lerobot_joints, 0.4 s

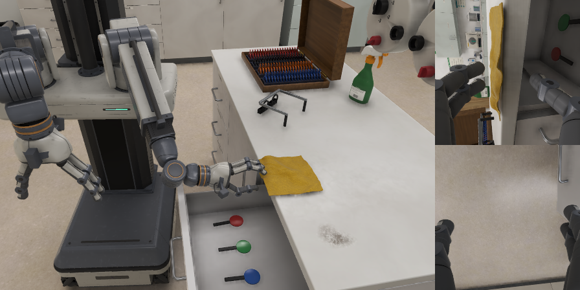R joints -28 103 205 0 -103 -62, 590 113 394, 0 0 -100, 0 100 0, 126, tips 0 -75 146, 12 74 147, -12 74 147. L joints 23 58 26 -88 -70 120, 372 554 216, -12 97 -20, 2 -20 -98, 54, tips 0 36 146, 12 -35 147, -12 -35 147. Torso joints 535. Camera 1063 402 859, -80 4 -60, 4 100 1
{"right_j1.pos": -27.6, "right_j2.pos": 102.8, "right_j3.pos": 204.7, "right_j4.pos": 0.0, "right_j5.pos": -102.8, "right_j6.pos": -62.4, "right_grip.pos": 100, "right_thumb_x.pos": 0.0, "right_thumb_y.pos": -74.9, "right_thumb_z.pos": 145.6, "right_index_x.pos": 11.5, "right_index_y.pos": 73.6, "right_index_z.pos": 146.7, "right_middle_x.pos": -11.5, "right_middle_y.pos": 73.6, "right_middle_z.pos": 146.7, "left_j1.pos": 22.6, "left_j2.pos": 58.2, "left_j3.pos": 25.8, "left_j4.pos": -88.1, "left_j5.pos": -70.4, "left_j6.pos": 119.8, "left_grip.pos": 42, "left_thumb_x.pos": 0.0, "left_thumb_y.pos": 35.8, "left_thumb_z.pos": 145.6, "left_index_x.pos": 11.5, "left_index_y.pos": -34.7, "left_index_z.pos": 146.6, "left_middle_x.pos": -11.5, "left_middle_y.pos": -34.9, "left_middle_z.pos": 146.7, "t1.pos": 534.5}

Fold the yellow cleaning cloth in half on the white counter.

{"right_j1.pos": -27.6, "right_j2.pos": 102.8, "right_j3.pos": 204.7, "right_j4.pos": 0.0, "right_j5.pos": -102.8, "right_j6.pos": -62.4, "right_grip.pos": 100, "right_thumb_x.pos": 0.0, "right_thumb_y.pos": -74.9, "right_thumb_z.pos": 145.6, "right_index_x.pos": 11.5, "right_index_y.pos": 73.6, "right_index_z.pos": 146.7, "right_middle_x.pos": -11.5, "right_middle_y.pos": 73.6, "right_middle_z.pos": 146.7, "left_j1.pos": 25.2, "left_j2.pos": 58.7, "left_j3.pos": 30.4, "left_j4.pos": -89.1, "left_j5.pos": -68.2, "left_j6.pos": 119.2, "left_grip.pos": 42, "left_thumb_x.pos": 0.0, "left_thumb_y.pos": 36.2, "left_thumb_z.pos": 144.7, "left_index_x.pos": 11.5, "left_index_y.pos": -34.8, "left_index_z.pos": 146.5, "left_middle_x.pos": -11.5, "left_middle_y.pos": -35.0, "left_middle_z.pos": 146.6, "t1.pos": 534.5}
